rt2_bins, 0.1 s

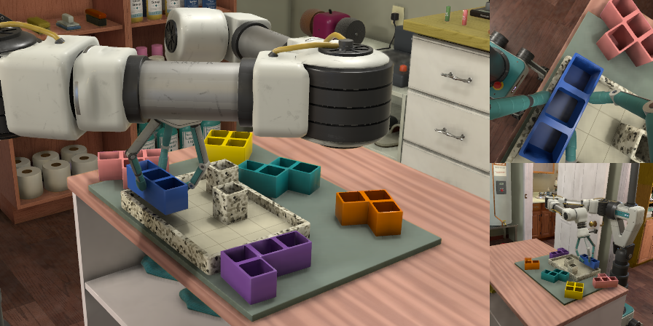R 356 5 83, -2 38 -92, 100 3 0, 53, tips 0 -36 199, 27 15 199, -28 15 199. Camera -178 -1044 605, 51 77 -39, 83 -55 0

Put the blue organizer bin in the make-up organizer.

0 128 128 125 128 128 128 200 128 128 128 128 128 128 128 128 128
